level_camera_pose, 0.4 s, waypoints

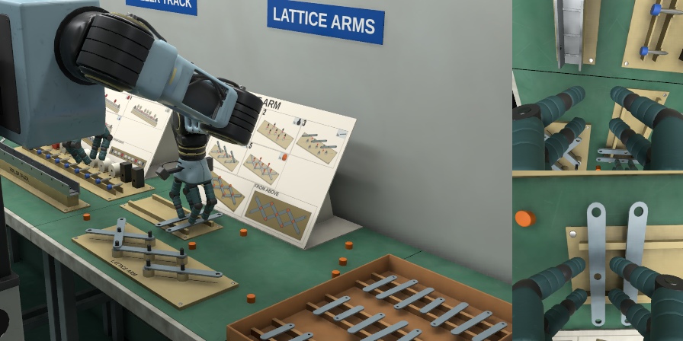R -137 620 1524, -1 100 0, -66 -1 75, 22, tips 18 -19 131, 19 19 131, -19 19 131, -19 -19 131. L -394 531 1665, 11 99 -9, 68 0 73, 23, tips 19 20 131, 19 -20 131, -19 -20 132, -19 20 131. Base. Camera 662, 0 32 95, 100 -1 0
R466655631499600500434499575022t500500500i500500500m500500500r500500500 L402633666511599491568500573023t500500500i500500500m500500500r500500500 B500500500

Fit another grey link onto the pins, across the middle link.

R466658631500600500434499575023 Li500499500m500499500r500501500
